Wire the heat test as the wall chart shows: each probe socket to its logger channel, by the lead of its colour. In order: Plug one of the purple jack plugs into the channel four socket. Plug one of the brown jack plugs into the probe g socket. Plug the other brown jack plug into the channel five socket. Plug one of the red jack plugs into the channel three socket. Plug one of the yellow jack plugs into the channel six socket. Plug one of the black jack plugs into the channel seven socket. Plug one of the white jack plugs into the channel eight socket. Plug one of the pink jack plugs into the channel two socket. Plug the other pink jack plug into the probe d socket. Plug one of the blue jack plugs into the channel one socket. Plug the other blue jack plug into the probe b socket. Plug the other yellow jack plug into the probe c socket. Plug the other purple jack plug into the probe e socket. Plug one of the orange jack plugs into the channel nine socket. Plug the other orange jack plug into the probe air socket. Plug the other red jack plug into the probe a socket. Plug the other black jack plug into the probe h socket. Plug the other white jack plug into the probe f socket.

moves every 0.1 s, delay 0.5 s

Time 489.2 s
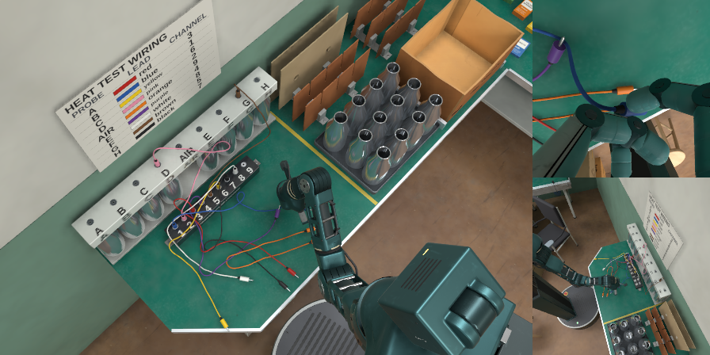C567 R525855373514599503596487477024t500529604i512507634m486508638e549826311

R469490500505499518500
R469489500505499518500
R468489499504499518500
R468489499504499518500
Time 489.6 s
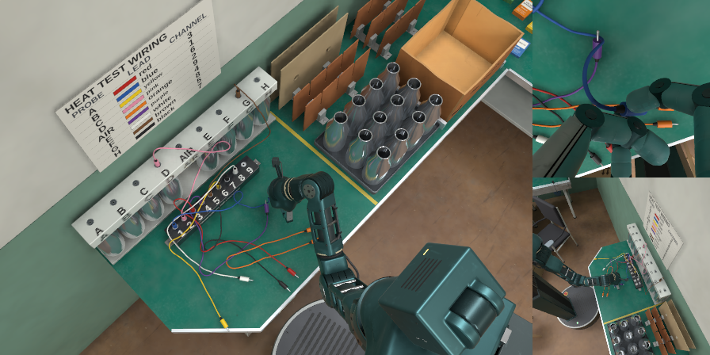C567 R511850374488599511597515479024t500529603i512507634m486508638e550827308

R468488498505500518500
R468486498505500517500
R467483497505500517500
R467482497505500518500
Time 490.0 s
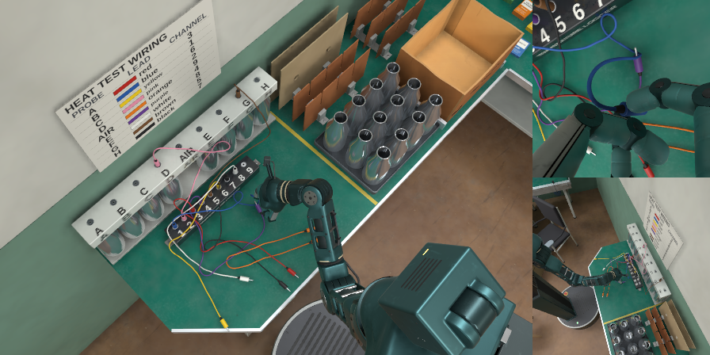C567 R496845374461591517589541482024t500529604i512507634m486508638e550829304

R467481496505500518500
R466478495505501518500
R463475494505502518500
R462474493504502518500
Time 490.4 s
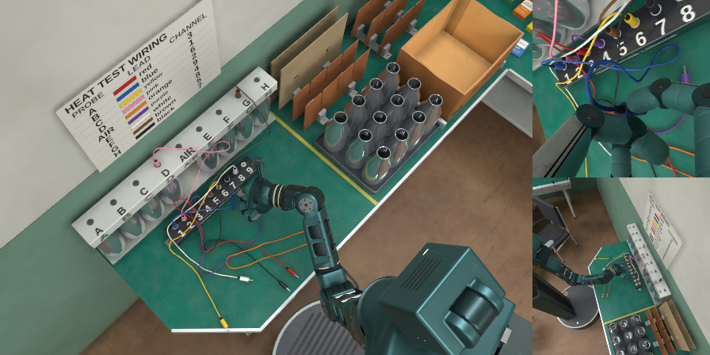C567 R481838373440576523575564486024t500529604i513507634m486508638e549830300

R461472491504503517500
R459471490503504515500
R458471490502505513500
R458472489502506512500
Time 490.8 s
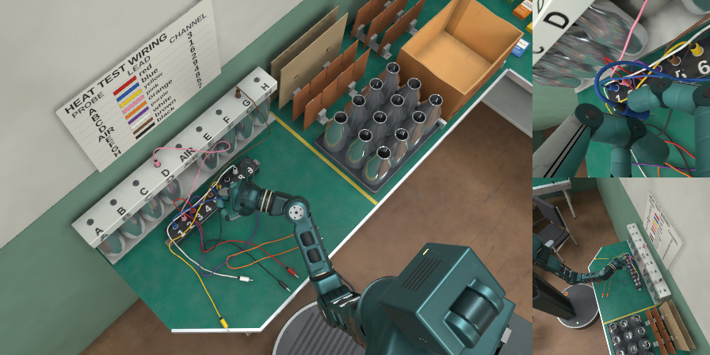C567 R465828372422556529555583490022t500529603i513508635m489506635e548830297

R456475488501508510500
R457479488499509507500
R470487491498507504500
R484493495499504501500
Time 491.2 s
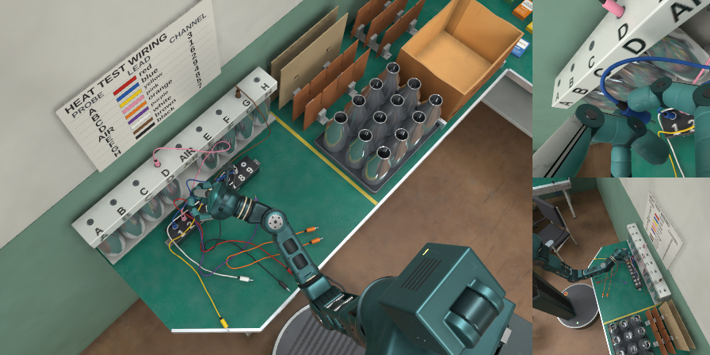C567 R446815368413535536535593491022t500529604i513508635m489506635e542830297

R491496498499503500500
R492497498499503500500
R491497498500503501500
R490495497500502501500
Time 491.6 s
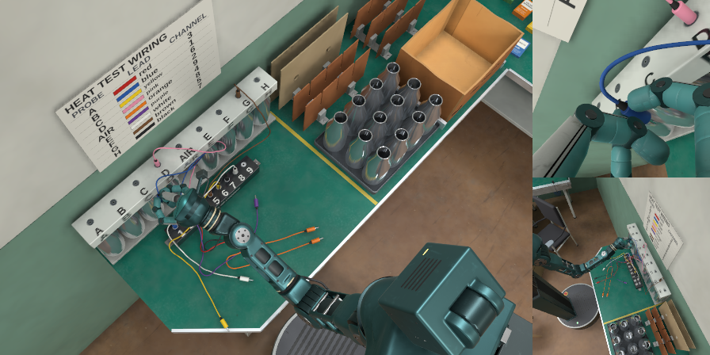C567 R429806363415527545523596487022t500529604i513508635m489506635e533827297

R490496497499502501500
R490499497499503500500
R491500498499503499500
R488498497498504499500
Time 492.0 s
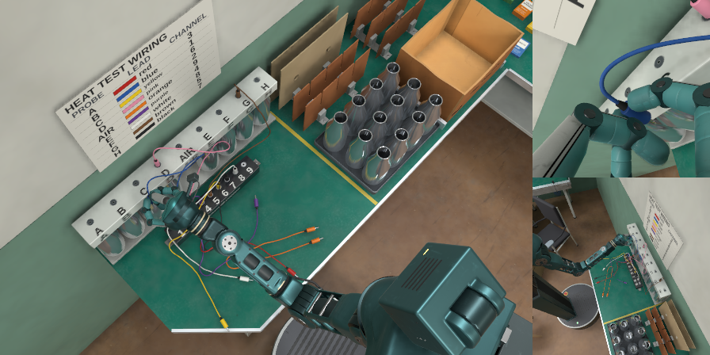C567 R425805363417526549522596485022t500529604i513508635m489506635e529826297

R477499496495508497500
R465502495493512495500
R463507499493512494500
R468509506493509495500
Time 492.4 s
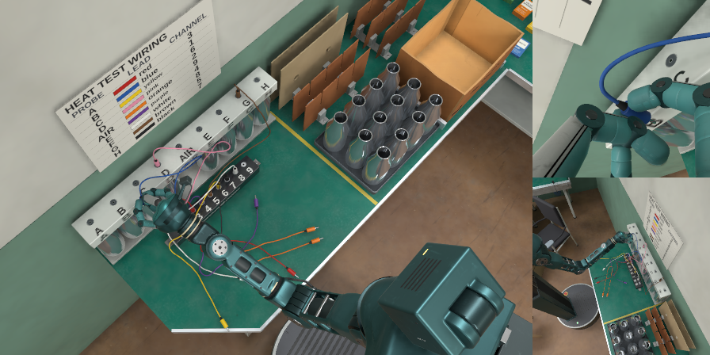C567 R421804362419526552521596484022t500529604i513508635m489506635e526825296

R477508510495505497500
R485505511
R491505510
R494506507
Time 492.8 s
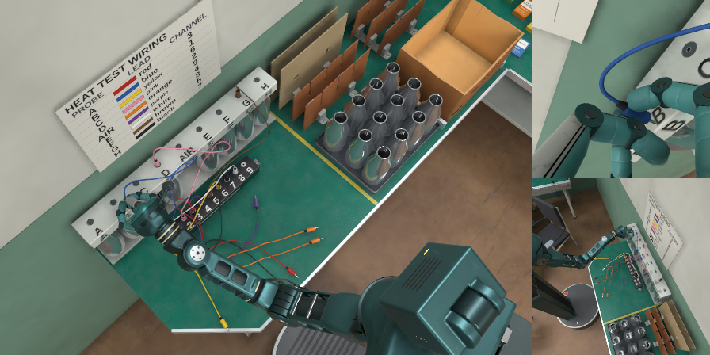C567 R408805361429536561523593472022t500529603i513508635m489506635e512818296

R496507503
R498506501
R500504501
hold
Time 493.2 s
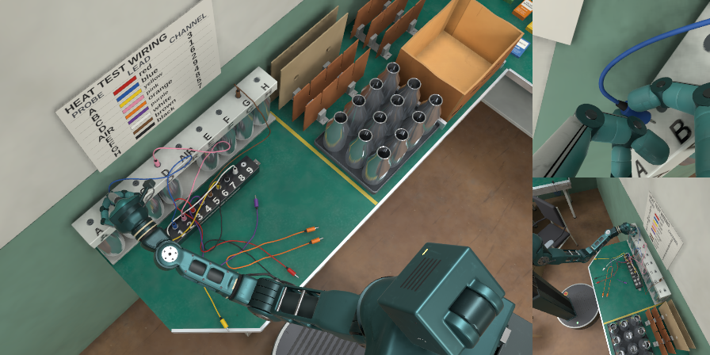C567 R400808365433540562524591467022t500529604i513508635m489506635e504811299

hold
hold
R500500499502500500500
R499500500504500500500
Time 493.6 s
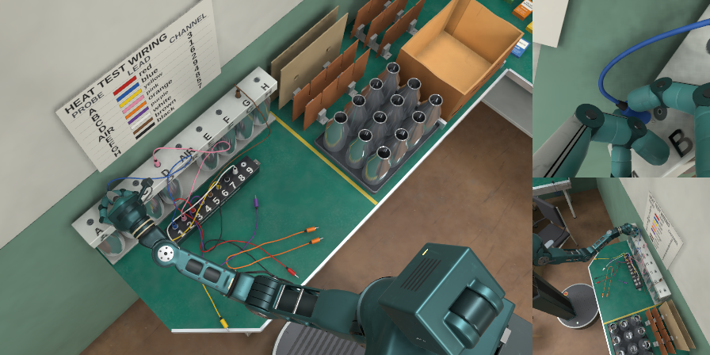C567 R399811366433540562524591467022t500529603i513508635m489506635e503810300

R499500500505500500500
R500499500506500500500
R500499500506500500500
R500499500505500500500
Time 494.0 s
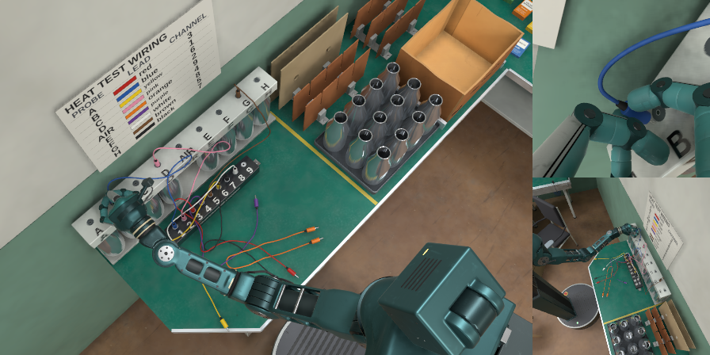C567 R399811366433539563524592468022t500529604i513508635m489506635e503810300

R499499500506500500500
R499500500506500500500
R499501501505501501500
R499501501504501501500
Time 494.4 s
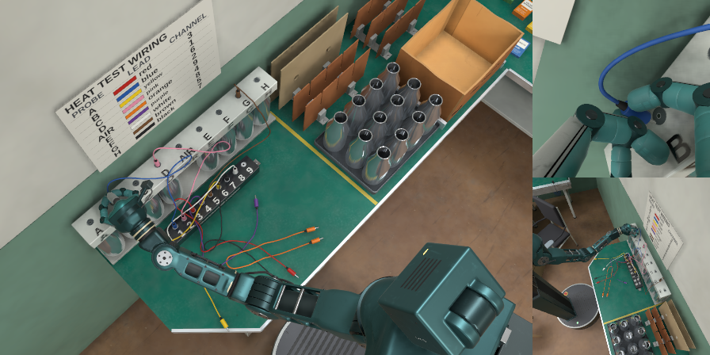C567 R399811366433534566524594476022t500529604i513508635m489506635e503810299

R499501501502500500500
hold
hold
hold
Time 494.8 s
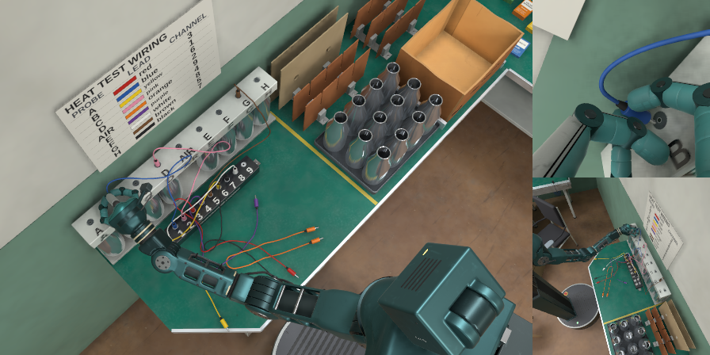C567 R399810367433528569524596484022t500529603i513508635m489506635e503810299

R501503500
R501505499
R501506498498500499500
R501505497497500498500
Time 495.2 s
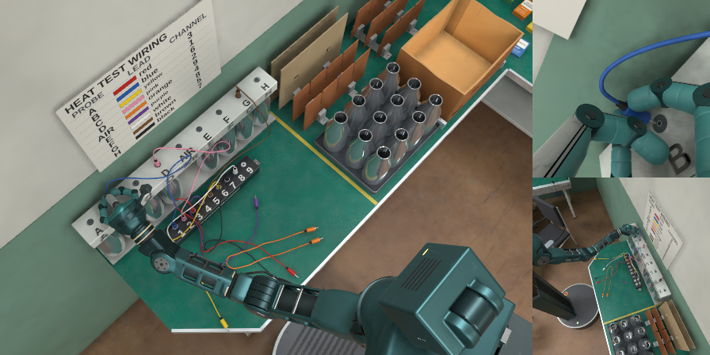C567 R399811367433527569524596485022t500529604i513508635m489506635e503810300

R501505497496500498500
R501506497495500498500
R500508498495499498500
R499509499496499498500
R499508499497500498500
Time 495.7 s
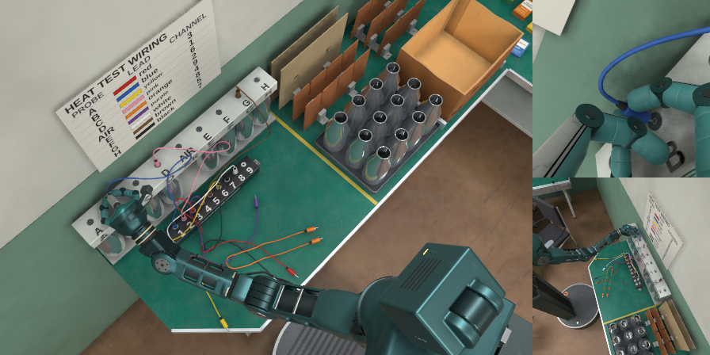C567 R399812367434529569524596484022t500529603i513508635m489506635e503810299

R500506499
R500506499
hold
Ri494496496m507496495
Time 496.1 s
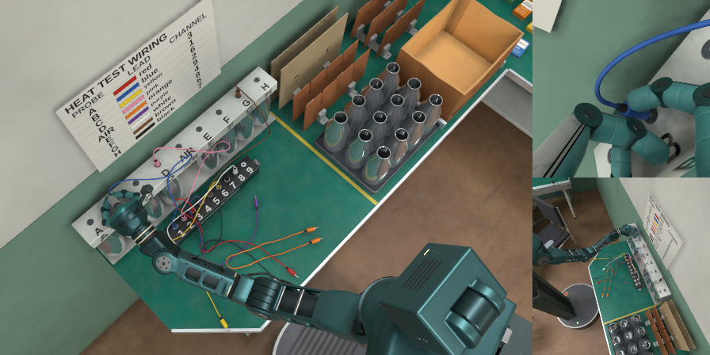C567 R399814366434534567527594478022t500529604i513508635m489506635e503811299

R500503499i498499499m503499499
R500501500499500499500i501500500m499500500
R502498499496500497500t500498501
R505494498492500496500i501501499m498501499
R505491497493500497500t500497502i502501500m498501500
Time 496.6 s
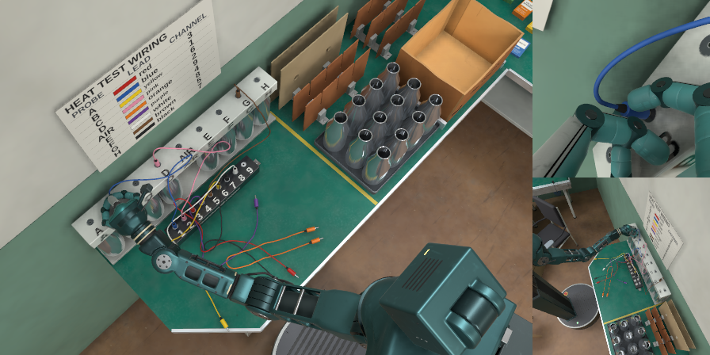C567 R399814366434536566527593477022t500529603i513508635m489506635e503810299

R505489496497500498500t500486513i505503500m495503499
R502490497t500466524i510506501m490506501
R498493501t500464525i508505501m492505501
R496495504t500474516i504503501m496502501
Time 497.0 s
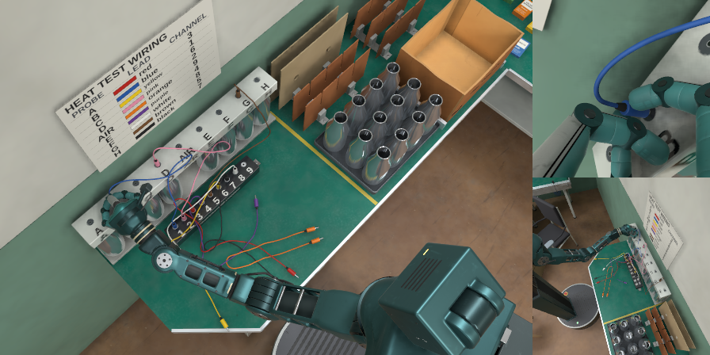C567 R400814365435541564530591472024t500528604i515509635m488507636e504811299

R495498505t500482509i500500501m501500501
R496499504t500489505i498499501m503499501
Rt500492503i497498500
Ri496498500m502499500
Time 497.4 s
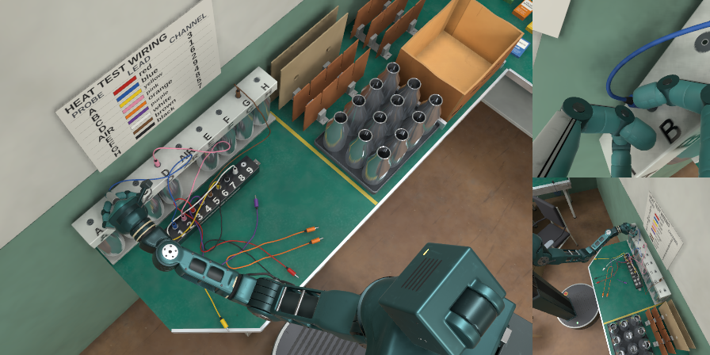C567 R401810364436545562532589468019t500506623i521512635m481511635e504811299

Ri496498500
Rt500499500
Ri498499501m502499501
Ri497499500m503498500
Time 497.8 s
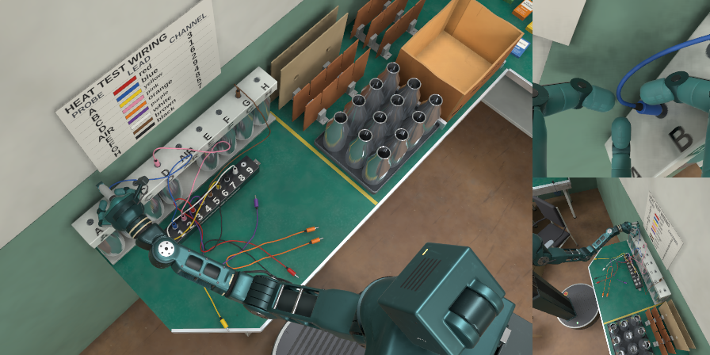C567 R399809366436545562532589468029t500482636i523513637m480511637e502809300

hold
Ri497498500m503498499
Ri497498500m503498499
Ri497498499m503498499
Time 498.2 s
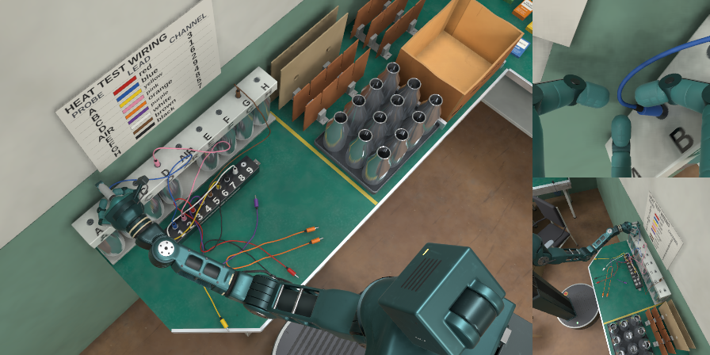C567 R399809366436545563532589468026t500479636i519511637m482511637e502809300

Ri496498499m503498499
Ri496498499m503498499
Ri497498499m503498499
Ri496498499m503498499
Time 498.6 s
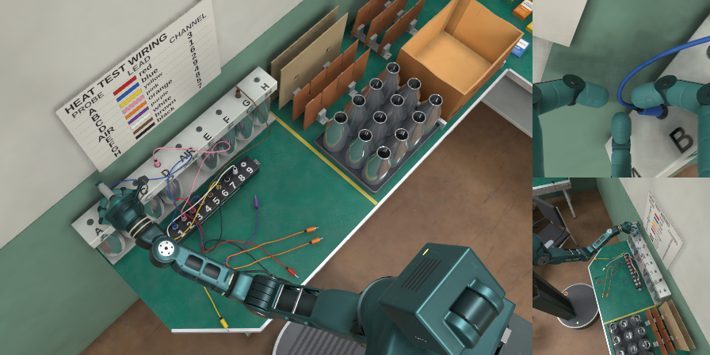C567 R400809366436545563532589468021t500479636i516509637m485508637e502809300

Ri496498498m503498499
Rm503498499
Ri496498498m503498498
R500501500m503498498
